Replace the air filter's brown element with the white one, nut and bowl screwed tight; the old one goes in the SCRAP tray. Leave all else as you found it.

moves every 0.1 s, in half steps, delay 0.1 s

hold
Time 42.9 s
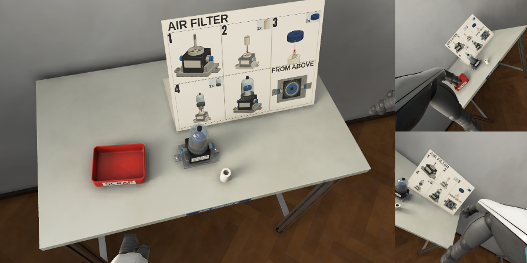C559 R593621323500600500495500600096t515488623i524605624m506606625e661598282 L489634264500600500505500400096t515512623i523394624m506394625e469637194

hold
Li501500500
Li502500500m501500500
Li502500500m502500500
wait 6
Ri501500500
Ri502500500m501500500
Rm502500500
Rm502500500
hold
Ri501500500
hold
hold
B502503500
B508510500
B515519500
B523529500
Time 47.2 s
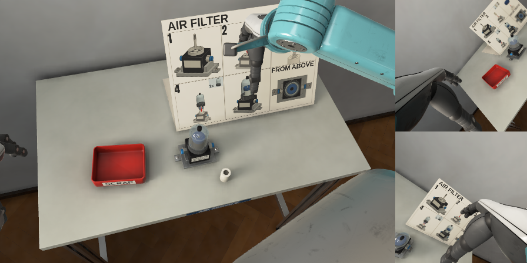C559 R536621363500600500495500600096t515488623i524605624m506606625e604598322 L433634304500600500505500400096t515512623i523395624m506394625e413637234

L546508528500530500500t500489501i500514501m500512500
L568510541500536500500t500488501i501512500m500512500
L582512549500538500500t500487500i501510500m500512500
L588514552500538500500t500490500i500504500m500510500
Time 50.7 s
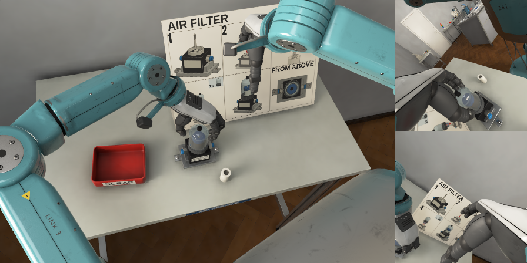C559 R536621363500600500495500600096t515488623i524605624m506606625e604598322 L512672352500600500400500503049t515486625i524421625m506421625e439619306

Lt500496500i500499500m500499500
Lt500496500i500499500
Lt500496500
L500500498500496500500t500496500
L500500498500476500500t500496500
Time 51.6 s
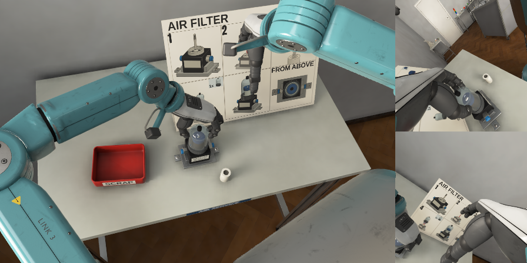C559 R536621363500600500495500600096t515488623i524605624m506606625e604598322 L512672352499600500406499466039t512477624i525423625m507422625e436610300

L500496500500424498500t511463486i496521496m499519495
L498498502500426498500m499520494e532428481
L498498502500426500500t514464486e523462495
L500498502500424500500i496521495m499518494e512502512
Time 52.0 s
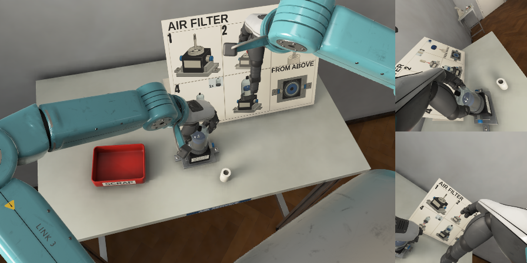C559 R536621363500600500495500600096t515488623i524605624m506606625e604598322 L512672352500600500436500423038t513476624i525423625m506424625e441598296

L500498502500420500500t508465487i497521495m499516495e508528529
L502498502502412500500t506463485i497522495m500516495e522534543
L502498502502416500500e537524545
L503498504502448500500t504462485
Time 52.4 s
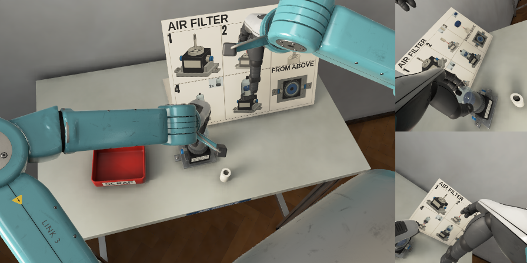C559 R536621363500600500495500600096t515488623i524605624m506606625e604598322 L512672352500600500490500401038t517477624i524423626m505426625e444603303

L501498504500480500500
hold
hold
L503502510t502474492i498514497m500510497
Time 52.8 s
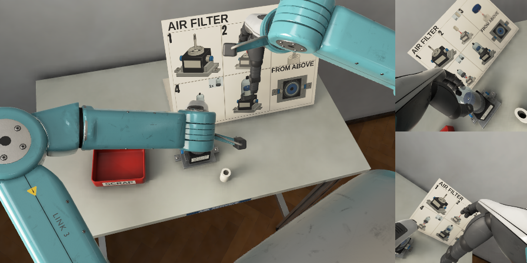C559 R536621363500600500495500600096t515488623i524605624m506606625e604598322 L512672351501600500505500400038t517478625i524424626m505426625e446603305

L508504517500502502500t500494499i500503500m500502500
L530504528500516502500t501500500i500499500m500499500e512532525
Re500500500 L550504541502530500500t502498500i500496500m500497500e505570538
L544504556502538498500t503495499i500495500m500496500e505568532
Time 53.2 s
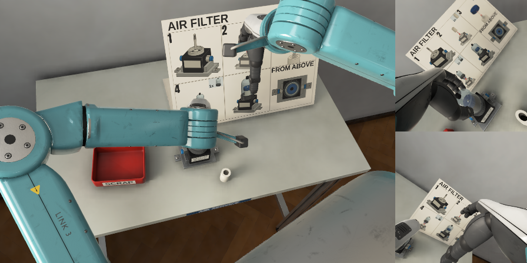C559 R536621362500600500495500600096t515488623i524605624m506606625e604598322 L516672354500600500497500400047t515488625i524425625m505427625e448609309

L519504564500540500500t500494499i500496500m500496500e496550517
L492500556500540500500t497501499i500493500m500493500e484530500
L471502538500540500500t495506499m501493500e474508486
L457504510500540500500t494508500i500497500m501496501e458504472
